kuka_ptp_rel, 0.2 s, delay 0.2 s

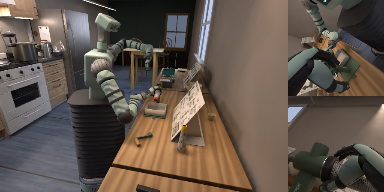R joints 30 35 -69 117 -51 -74 138, 436 -18 153, 80 48 -35, 47 -16 87, 68, tips 13 -1 105, 21 79 105, 5 80 105. L joints 93 92 -84 114 -61 73 71, 404 239 271, 22 -9 -97, 39 92 0, 45, tips 13 -10 104, 20 -68 106, 6 -68 105. Torso joints 266. Base. Camera 186 -1186 598, 11 92 -37, 99 -12 2

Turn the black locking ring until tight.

R: GRIP(54.7)
R: SET_thumb({thumb_x 0.1, thumb_y -2.0, thumb_z 0.1})
R: SET_index({index_x 0.2, index_y -3.0, index_z 0.0})
R: SET_middle({middle_x 0.1, middle_y -2.7, middle_z 0.0})
L: GRIP(45.1)
